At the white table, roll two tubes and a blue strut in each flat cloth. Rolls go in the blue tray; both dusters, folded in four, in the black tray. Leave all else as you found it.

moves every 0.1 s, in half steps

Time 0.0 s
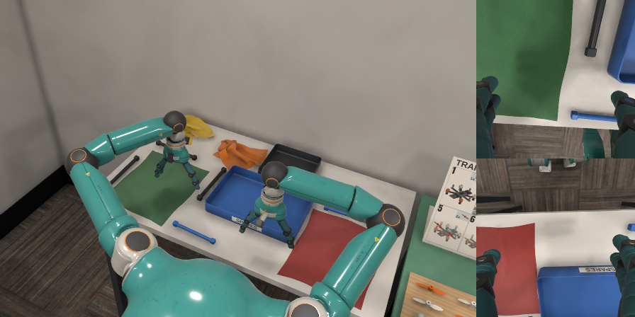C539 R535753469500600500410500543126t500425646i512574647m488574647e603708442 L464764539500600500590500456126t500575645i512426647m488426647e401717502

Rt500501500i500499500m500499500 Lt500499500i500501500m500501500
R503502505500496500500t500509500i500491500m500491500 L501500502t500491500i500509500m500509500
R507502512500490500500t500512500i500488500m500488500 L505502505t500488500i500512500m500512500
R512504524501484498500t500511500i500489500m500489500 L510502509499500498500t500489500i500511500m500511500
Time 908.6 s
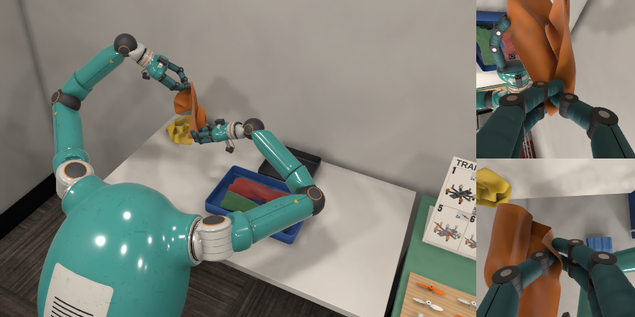C539 R478741574418540540456500410000t500495646i512504647m488505648e567741493 L470700587579562505520467592000t500501644i512501645m488497647e369715578

hold
hold
hold
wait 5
R500500500499500498500 L498500499
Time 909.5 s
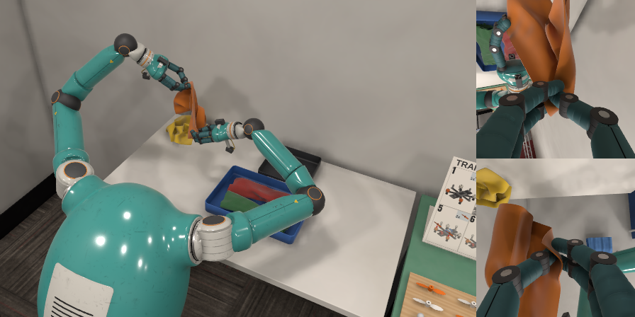C539 R478741574418541540456500410000t500495646i512503647m488504648e567741493 L470700587579562505520467592000t500501644i512501645m488497647e369715578

R502498499499502496500 L496502501
R502496499500502494500 L491502502501500502500
R503496497498502493500e500478500 L489504501
R503494497498502491500 L489506501499500502500
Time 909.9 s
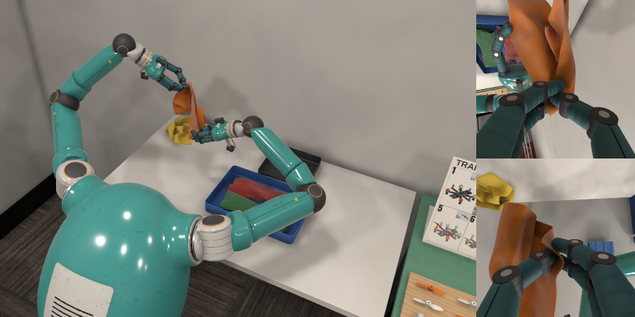C539 R479740574421545541455501411000t500495646i512503647m488504647e568738493 L469701587578563506520466592000t500501644i512501645m488497647e368715578

R502492494497502489500 L487508501499500504500
R502492494498502487500 L484510499500500506500
R504490495498502487500 L482510499500500506500
R506490493496502484500 L479510500500500506500
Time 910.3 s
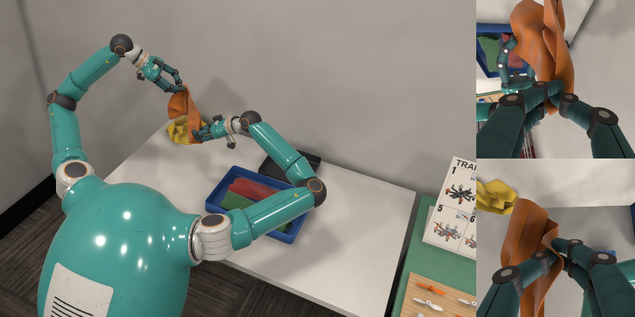C539 R479738573426553541454504411000t500495646i512503647m488504647e567732494 L465703587575565505522467592000t500501644i512501645m488497647e366715577

R506492493497504482500 L479508502500500506500
R506490493497504480500 L479510502500500506500
R505490491495504480500 L477512502500498506500
R505488491495504480500 L475512501500500506500
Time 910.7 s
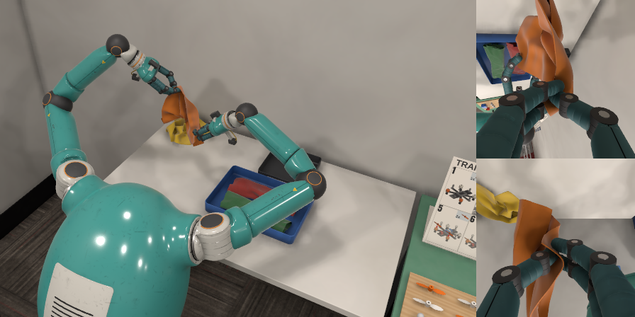C539 R481737571434563541452508412000t500495646i512503647m488504647e566725494 L461705587573568506522468592000t500501644i512501645m488497647e363715576

R502486492496504478500e488458507 L475512501500500508500
R502486492496504478500e486454506 L475516499502500509500
R502484492494506477500e482460512 L475518499502500509500
R502484494494506476500e479462515 L475516499500500508500
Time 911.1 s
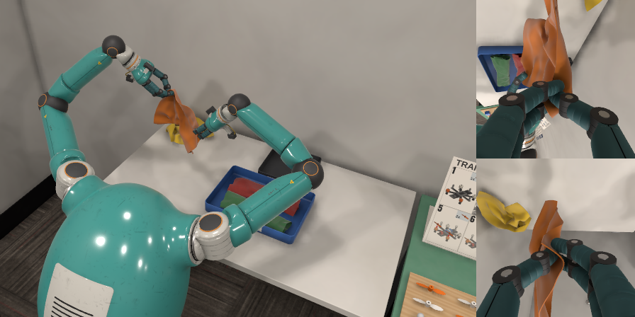C539 R482734569449575541451513414000t500496646i512503646m488504647e563717496 L454709588568573507524469592000t500501644i512501645m488497647e359716575

R502484494496504476500e477460514 L475518499500500508500
R500482494496504476500 L478518498502500509500
R499482496494504477500 L478520496502498509500
R499482496494504477500 L480520496500498508500
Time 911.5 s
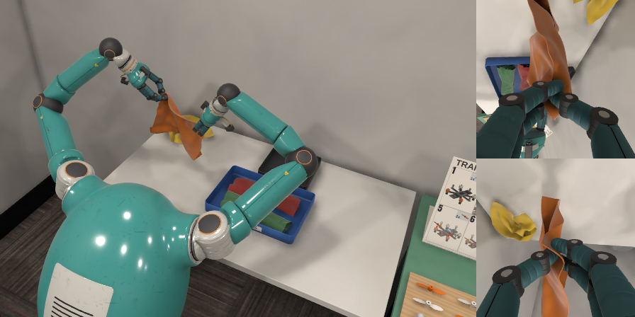C539 R482730568463584539451518415000t500496646i512503646m488504647e558709500 L450713587564577508525470592000t500501644i512501645m488497647e356716573

R499482498496504478500 L480520496500500506500
R497482497496504478500 L482518497500500506500
R495484496495504480500 L485518496500500506500
R494484498497504480500 L485518496500500508500
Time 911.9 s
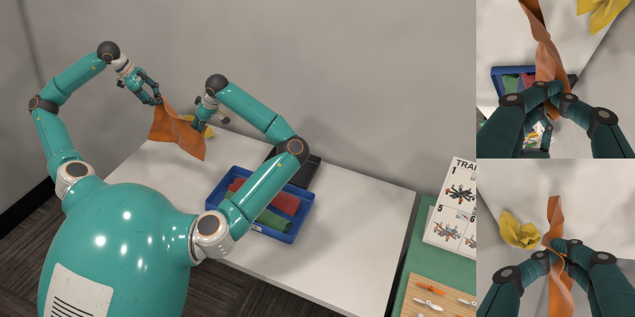C539 R482727567478590538451523416000t500496646i512503646m488504647e551702503 L446717586560580508527471592000t500501644i512501645m488497647e353716572

R496486499497504482500 L487518494500500506500
R496484499497504482500 L489516495500500506500
R494486500498504485500 L491514495500500506500
R494488500498504487500 L491514495
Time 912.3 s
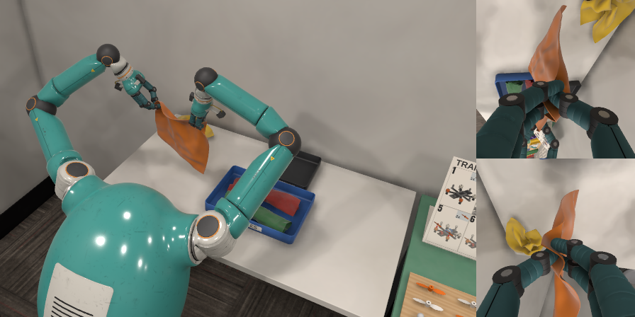C539 R481724567490593536452528417000t500496646i512503646m488504647e545696506 L443721585556582508528472592000t500501644i512501645m488497647e351717571

R496490499498502487500 L493512496501500504500
R496492501499502489500 L494510498
R496494501498502491500 L497508497499500502500
R498494499 L497506497499500502500
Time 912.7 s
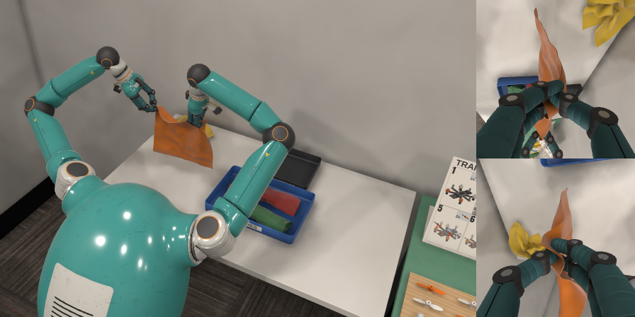C539 R480722567497594535453530417000t500496646i512503646m488504648e541693507 L442723585555583508529473592000t500501644i512501645m488497647e349717570

R498496499499500496500 L496504499
R500498500 L498502499
hold
hold
